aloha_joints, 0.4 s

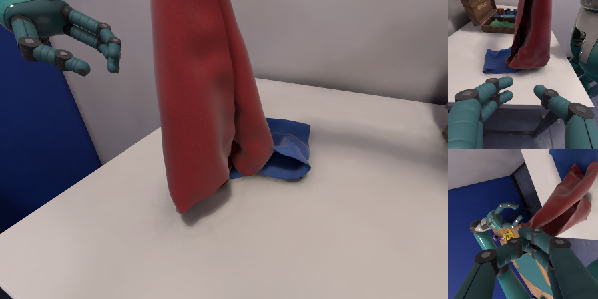R joints 136 43 -109 106 158 -24 162, 380 142 273, 1 70 -71, -37 -66 -65, 0, tips 0 2 142, 12 1 146, -12 2 147. L joints 22 78 -15 88 140 -83 2, 387 329 122, -3 -88 -47, -100 2 1, 30, tips 0 24 145, 12 -23 147, -12 -23 147. Torso joints 482. Base. Head 26 35. Camera 187 38 194, 73 36 -58, 44 -90 0
[0.392, 1.355, -0.270, 1.541, 2.448, -1.450, 0.029, 0.24, 0.000, 0.024, 0.145, 0.012, -0.023, 0.147, -0.012, -0.023, 0.147, 2.382, 0.745, -1.909, 1.847, 2.756, -0.422, 2.821, 0.00, 0.000, 0.002, 0.142, 0.012, 0.001, 0.146, -0.012, 0.002, 0.147, 0.482, 0.000, 0.000, 0.000, 0.451, 0.618]

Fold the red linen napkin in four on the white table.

[0.391, 1.355, -0.270, 1.541, 2.448, -1.451, 0.028, 0.24, 0.000, 0.024, 0.145, 0.012, -0.023, 0.147, -0.012, -0.023, 0.146, 2.410, 0.734, -1.914, 1.889, 2.746, -0.380, 2.837, 0.00, 0.000, 0.019, 0.132, 0.012, -0.016, 0.136, -0.012, -0.017, 0.136, 0.482, 0.000, 0.000, 0.000, 0.451, 0.618]
